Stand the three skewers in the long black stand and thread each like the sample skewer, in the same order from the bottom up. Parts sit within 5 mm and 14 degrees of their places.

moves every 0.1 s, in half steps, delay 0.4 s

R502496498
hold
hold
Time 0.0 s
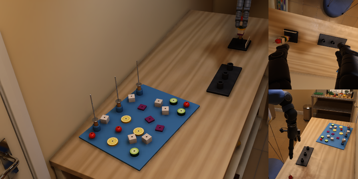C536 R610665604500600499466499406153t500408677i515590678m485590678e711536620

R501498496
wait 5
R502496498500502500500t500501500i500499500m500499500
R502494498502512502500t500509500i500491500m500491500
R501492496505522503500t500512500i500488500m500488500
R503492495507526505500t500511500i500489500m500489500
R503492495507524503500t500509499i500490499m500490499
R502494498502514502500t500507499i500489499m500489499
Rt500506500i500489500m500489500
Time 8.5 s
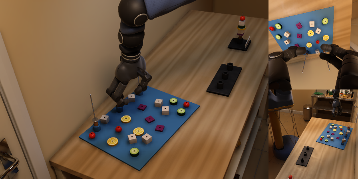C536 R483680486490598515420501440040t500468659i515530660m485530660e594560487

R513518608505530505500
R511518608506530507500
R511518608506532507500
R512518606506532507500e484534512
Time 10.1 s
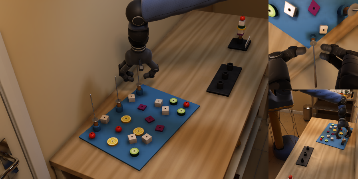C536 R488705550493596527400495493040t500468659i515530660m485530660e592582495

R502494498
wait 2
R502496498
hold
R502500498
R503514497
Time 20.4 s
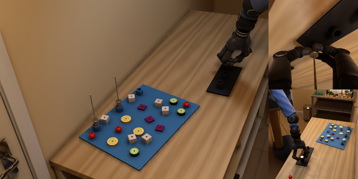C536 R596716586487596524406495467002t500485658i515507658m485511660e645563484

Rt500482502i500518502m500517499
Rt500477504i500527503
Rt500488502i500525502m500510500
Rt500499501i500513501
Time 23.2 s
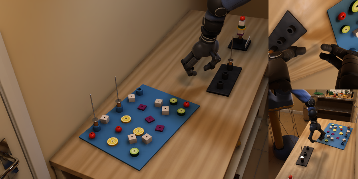C536 R554701551487596524406495467041t500468659i515531660m485530660e635550479

R401490449
R403488449
R403488449
R403488449e433538520
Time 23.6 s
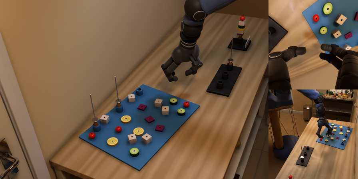C536 R530700540487596524406495467041t500468659i515531660m485530660e625553483

R403490449
R403488449
R405488449
R414490453500500502500
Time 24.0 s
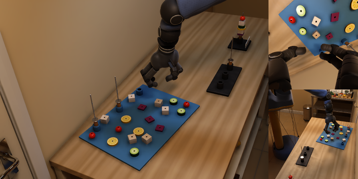C536 R509698529487596524406495467041t500468659i515531660m485530660e614559487

R421490457e440560517
R429494472e446560516
R436506497e445558512
R447516521e453550508
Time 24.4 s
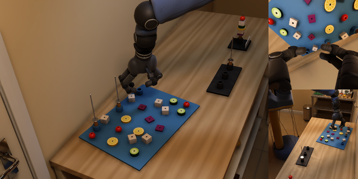C536 R488696519487596524406495467041t500468659i515531660m485530660e599568490

R467524538e464534504
R482524539
R493522526
R499516513
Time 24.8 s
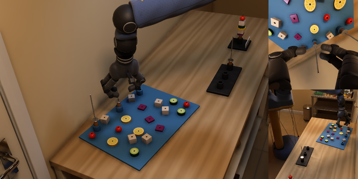C536 R474696513486596524406495467041t500468659i515531660m485530660e587578493

R503508503
hold
hold
R502496498
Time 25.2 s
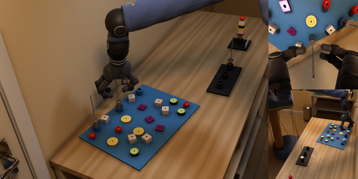C536 R466702521487596524406495467041t500468659i515531660m485530660e581583493

hold
R502502498
R502514500502500502500
R504528499
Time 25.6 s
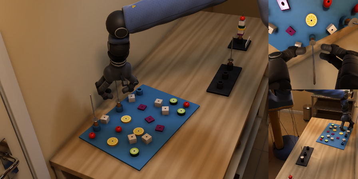C536 R466704522486596524406494467041t500468659i515531660m485530660e581584494

R504538499
R502538500
R502538500
R503534497
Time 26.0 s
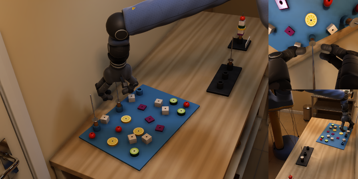C536 R466706522486596525406494467041t500468659i515531660m485530660e581585494

R503526497
R502514498
hold
hold
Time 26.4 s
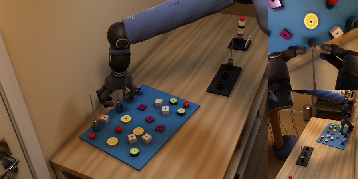C536 R466715522486596525406495467041t500468659i515531660m485530660e580590495

hold
hold
hold
hold
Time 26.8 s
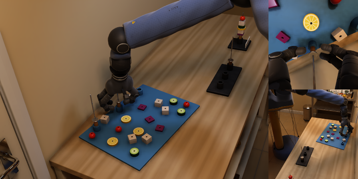C536 R466719522486596525406494467041t500468659i515531660m485530660e579592495

R508494498
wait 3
Rt500502500i500498500m500498500
Rt500505500i500495500m500495500
R503496497
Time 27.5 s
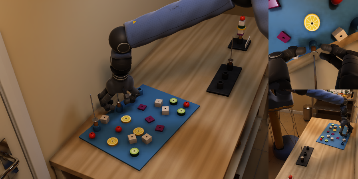C536 R467719523485596525406494467041t500468659i515531660m485530660e580592495

Rt500504500i500495500m500495500
Rt500503500i500495500m500495500
Ri500495500m500495500
Rt500503500i500495500m500495500
Rt500503500i500495500m500495500
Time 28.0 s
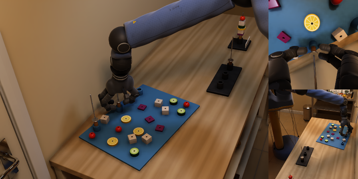C536 R467719522485596525406494467032t500472659i515527660m485526660e580592495

Rt500504500i500495500m500495500
Rt500504500i500495500m500495500
Rt500504499i500495500m500495500
Rt500504499i500495500m500495500
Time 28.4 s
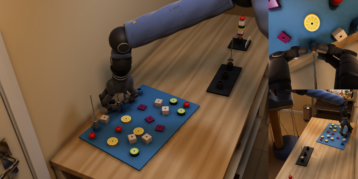C536 R467719522485596525406494467025t500474659i515522660m485521660e580592495

Rt500504500i500495500m500495500
Rt500504500i500495500m500495500
Rt500499500i500495500m500495500
Ri500500501m500494500
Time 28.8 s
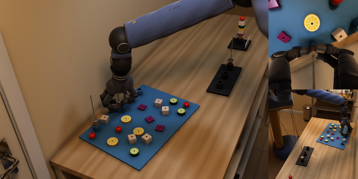C536 R467719522485596525406494467015t500479659i515516660m485516660e580592495

Rt500502499i500499499m500499498
Rt500505498i500499499m500499498
Rt500507497i500498498m500499497
Rt500505498
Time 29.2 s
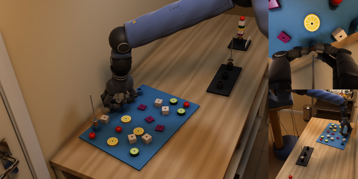C536 R467719522485596525406494467007t500482659i515511660m485512661e580592495

Ri500497499m500496498
Ri500497499
Rm500495498
Rt500504499i500497499
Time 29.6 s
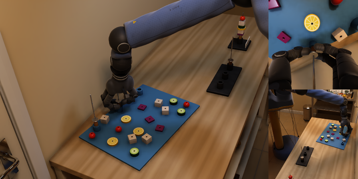C536 R467719522486596525406494467005t500483658i515511659m485511660e580592495

R503490497
R503482497
R502468498m500494497
R502454500e501480496
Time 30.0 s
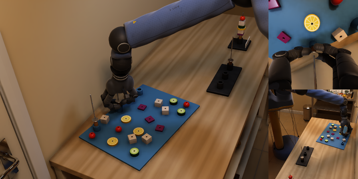C536 R467719522485596525406494467005t500484658i515510659m485511660e580592495

R504440499e507472494
R506430501e511468494
R528440506e516446486
R555458517e519414475
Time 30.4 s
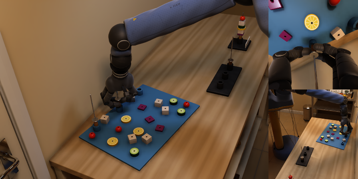C536 R467715522485596525406494467004t500484658i515509659m485511661e580591495

R579474526e527394466
R597484533e538410469
R606490537498500500500e555442482
R606494539e564466493
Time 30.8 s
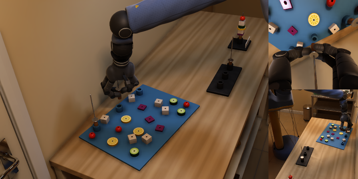C536 R470703524485596525406494467004t500484658i515509659m485511661e584581493

R606494539e562474493
R604494537498500498500e558474492
R604492535e555476490
R604490535e553478489
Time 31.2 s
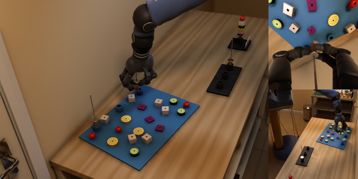C536 R490700531485596525406494467004t500484658i515509659m485511661e593561487

R606494535e550480487
R606492537498500498500
R606492537
R606494537
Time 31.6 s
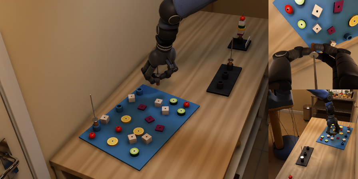C536 R512700539485596523406493467004t500484658i515509659m485511661e608553484

R606494537
R604494537498500498500
R604492537e535492491
R604494535e533494491
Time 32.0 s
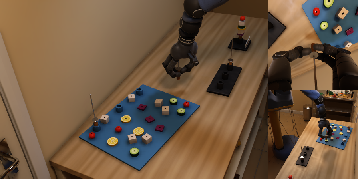C536 R534699547485596522406493467004t500484658i515509659m485511661e620548480

R604492537e535498491
R604494535e534504495
R604492537500500498500e532504495
R604494535498500498500e528508498
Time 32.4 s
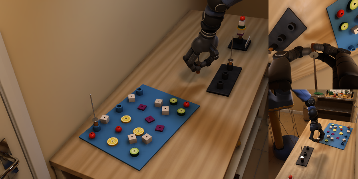C536 R556698555486597521406493467004t500484658i515509659m485511661e630544476

R581504534e520516506
R549520528e504528520
R518530519e491534526
R504530507e489532525
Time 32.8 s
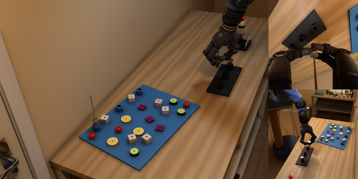C536 R578697563486597521406494467004t500484658i515509659m485511661e639542473

R500518500e490524519
Ri500499500m500493496e493516514
R499496496
hold
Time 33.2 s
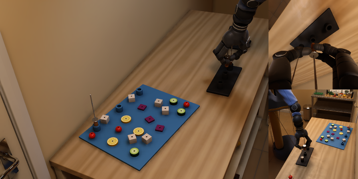C536 R588702569486597520406493467004t500484658i515509659m485511661e642545474

hold
Rt500502499m500495496
hold
R498498498
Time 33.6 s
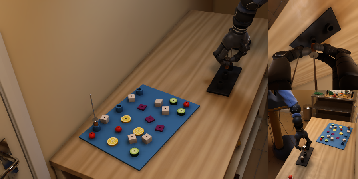C536 R588704569486597520406494467004t500484658i515509659m485511661e642547475

R496498499t500502500i500500501
hold
hold
hold
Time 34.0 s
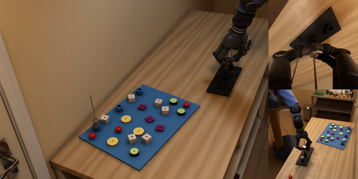C536 R587704569486597520406494467004t500484658i515509659m485511660e642547476

R499506496502500502500
R499516496504500501500
R499520496
R499516496502500500500
R499514496
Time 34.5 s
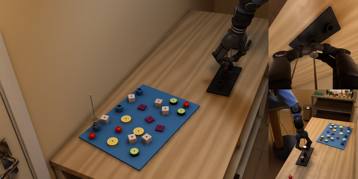C536 R587704569486597520406494467004t500484658i515509660m485511660e642547476

R499514496
R500514498
R502516498
R502520498
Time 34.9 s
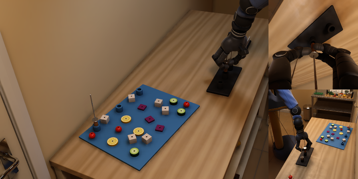C536 R587708569486596522406494467004t500484658i515509660m485511660e642549477

R500522498
R500518498
R500514498
hold
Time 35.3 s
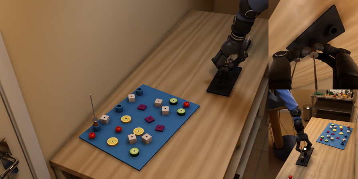C536 R587712569486596522406494467004t500484659i515509660m485511660e642551479

Rt500503499m500494497
Ri500499501
Rt500504498i500499500m500494496
Rt500503499m500495497
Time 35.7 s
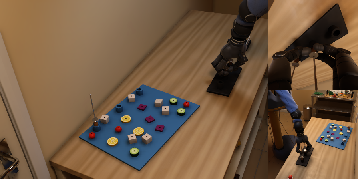C536 R587716569486596522406494467004t500484658i515509659m485511660e641554480

Rt500501500m500498499
Rt500499500i500501500m500501500
Rt500497500i500502500m500502500
Rt500496501i500504501m500503500
Rt500495501i500506501m500504500
Rt500486503i500517502m500515500
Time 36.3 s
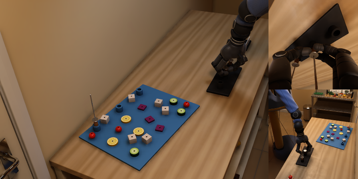C536 R587716569486597522406494467004t500484658i515509659m485511660e641554480

Rt500478503i500524502m500518500
Rt500477503i500524501m500514500
Rt500493501i500512501m500506500
Rt500504499i500501500
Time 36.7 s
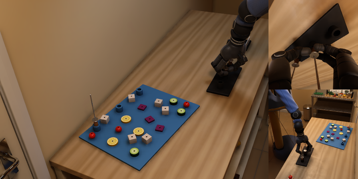C536 R587717569486597522406494467008t500482657i515511658m485514660e641554481

Ri500496500
Rt500505499i500496500
hold
hold
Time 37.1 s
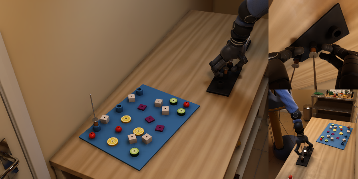C536 R587717569486597522406494467050t500460660i515535660m485530660e641554481

R504484483
R511468467
R516450450
R510442441
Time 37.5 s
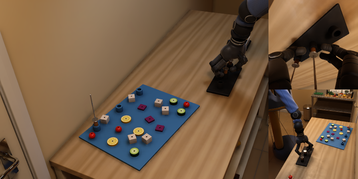C536 R587717569486596522406494467041t500468659i515531660m485530660e641554481

R476450438
R438468438
R410484442500500500500e464494506
R400490446e455500512
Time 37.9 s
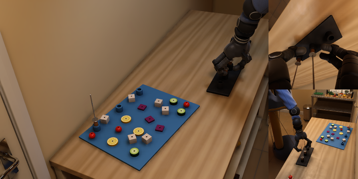C536 R589710561486596523406494467041t500468659i515531660m485530660e644548476

R399490446
R400490446
R402488445
R402490445
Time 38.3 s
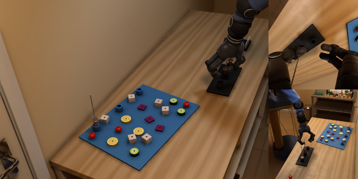C536 R576704549486596523406494467041t500468659i515531660m485530660e643541471

R400490446
R400490446
R402490445
R403490447e443522522
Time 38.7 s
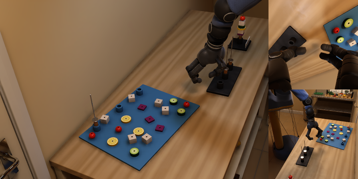C536 R555702538486596523406494467041t500468659i515531660m485530660e635541473

R403490447e439524523
R400490446502500502500e439530523
R402490445e439534523
R402490445e438536524
